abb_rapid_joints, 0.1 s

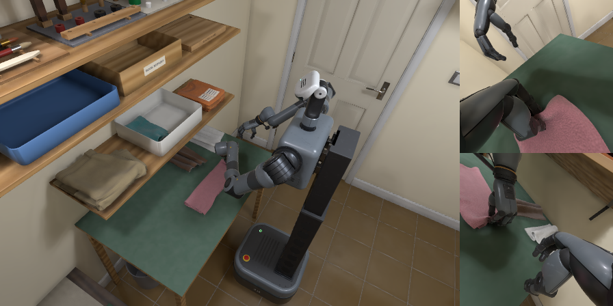R joints -7 86 -40 117 30 -14 36, 438 -344 100, 5 2 -100, 89 45 5, 48, tips 17 14 124, 27 79 125, 6 79 124, -15 79 121. L joints 35 7 -61 73 50 -55 -33, 455 -141 17, 0 7 -100, -1 100 7, 3, tips 16 -26 123, 23 -44 123, 6 -47 125, -13 -48 121. Torso joints 748. Base. Camera -58 998 1365, 29 -64 -71, -88 -47 7
T_ROB_R: MoveAbsJ [-7.2,85.7,-40.5,116.7,30.1,-13.6,36.1], vmax, fine, tool0;
T_ROB_R: g_MoveTo 48.4;
T_ROB_R: Set_thumb [16.7,14.4,123.6];
T_ROB_R: Set_index [26.5,79.4,124.6];
T_ROB_R: Set_middle [5.6,79.3,124.4];
T_ROB_R: Set_ring [-15.5,79.3,120.9];
T_ROB_L: MoveAbsJ [34.7,6.6,-61.3,73.2,50.4,-54.8,-32.6], vmax, fine, tool0;
T_ROB_L: g_MoveTo 3.4;
T_ROB_L: Set_thumb [16.3,-25.6,123.3];
T_ROB_L: Set_index [23.2,-44.0,122.6];
T_ROB_L: Set_middle [5.6,-47.0,124.8];
T_ROB_L: Set_ring [-12.6,-47.8,120.9];
Set_torso [747.7];
Set_base [0.0,0.0,0.0];

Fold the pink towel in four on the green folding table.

T_ROB_R: MoveAbsJ [-7.4,85.8,-40.2,116.9,29.9,-13.7,36.3], vmax, fine, tool0;
T_ROB_R: Set_thumb [16.6,14.5,123.6];
T_ROB_R: Set_index [26.2,79.4,124.7];
T_ROB_R: Set_middle [5.6,79.4,124.1];
T_ROB_R: Set_ring [-15.0,78.8,121.4];
T_ROB_L: MoveAbsJ [33.5,10.1,-59.6,79.6,51.7,-56.4,-32.9], vmax, fine, tool0;
T_ROB_L: g_MoveTo 0.0;
T_ROB_L: Set_thumb [20.3,-61.2,109.4];
T_ROB_L: Set_index [22.2,-29.0,114.6];
T_ROB_L: Set_middle [5.6,-37.4,119.0];
T_ROB_L: Set_ring [-13.0,-47.7,120.9];
